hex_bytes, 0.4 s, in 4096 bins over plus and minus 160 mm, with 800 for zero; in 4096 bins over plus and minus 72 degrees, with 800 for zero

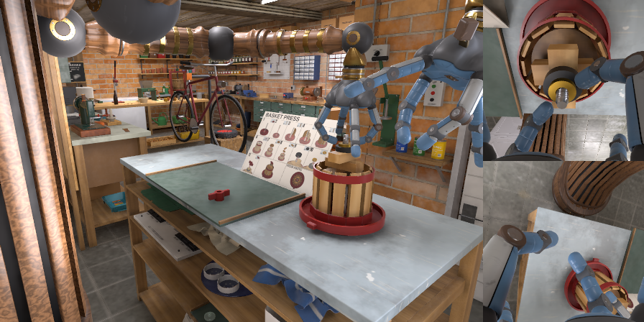R 297 111 539, -45 89 -7, -14 1 99, 27, tips 0 -24 179, 146 0 158, 0 23 179, -146 0 157. L 297 202 898, -3 100 1, 99 3 -14, 47, tips 0 33 162, 139 0 163, 0 -34 163, -138 0 165. Base. Camera 439, 0 27 96, 100 2 0

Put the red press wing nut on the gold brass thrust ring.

800800800800800800DCD8008008008008008008008008008008008008007FD78E800800800C148008008008118007EE8008008007F08007F4800800800
